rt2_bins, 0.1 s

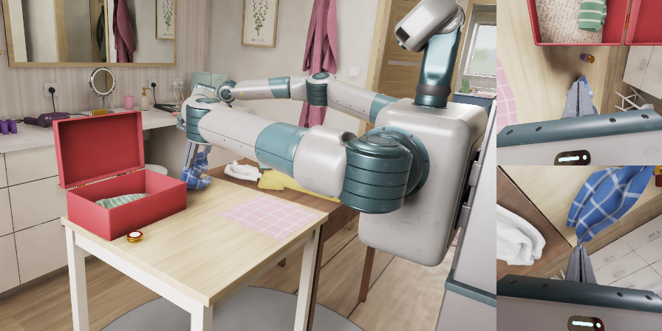R 888 -270 127, 37 -1 -93, 61 75 24, 2. L 807 -83 123, 30 -6 -95, 94 17 29, 2. Base. Camera -112 859 534, 55 -78 -30, -80 -59 7

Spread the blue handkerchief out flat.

0 121 128 136 133 131 117 255 125 130 137 132 129 122 255 128 128 128
